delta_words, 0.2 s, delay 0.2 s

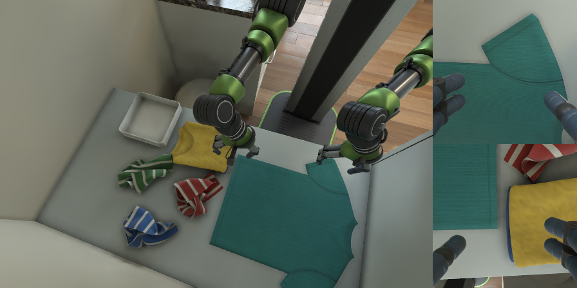R 23 683 246, -8 100 -1, -97 -8 23, 79, tips 0 -48 145, 12 47 147, -12 47 147. L 336 695 203, -12 99 -3, 91 10 -40, 79, tips 0 49 146, 12 -48 147, -12 -48 147. Base. Camera 831, -5 93 37, 100 5 0

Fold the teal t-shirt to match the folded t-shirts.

R right 20 up 5 away 5 cw 10 tipright 4 open 1t500500500i500500500m500500500 L right 15 up 1 away 9 tipaway 1 cw 9 tipright 7 close 1t500500500i500500500m500500500
